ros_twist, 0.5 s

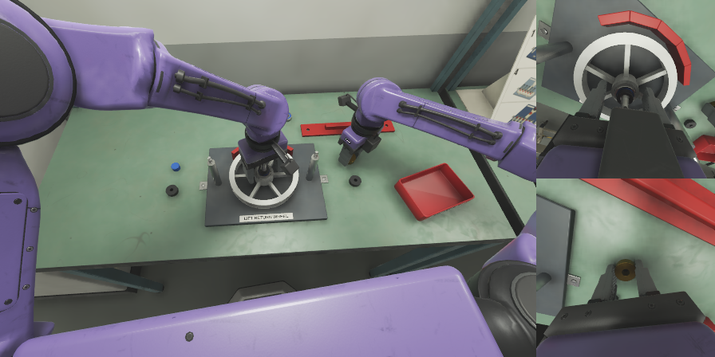R 468 -295 15, 0 0 -100, 46 -89 0, 34. L 431 -50 61, 0 0 -100, 29 -96 0, 65. Base. Head -9 61. Camera 115 -10 597, 48 -8 -87, -16 -99 0

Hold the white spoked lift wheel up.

right_twist: {linear: {x: 0.001, y: 0.001, z: -0.001}, angular: {x: 0.00, y: 0.00, z: 0.00}}
right_gripper: {position: 0.052}
left_twist: {linear: {x: 0.000, y: 0.000, z: 0.022}, angular: {x: 0.00, y: 0.00, z: 0.00}}
left_gripper: {position: 0.037}
cmd_vel: {linear: {x: 0.000, y: 0.000}, angular: {z: 0.000}}
head: {pan: 0.00, tilt: 0.00}
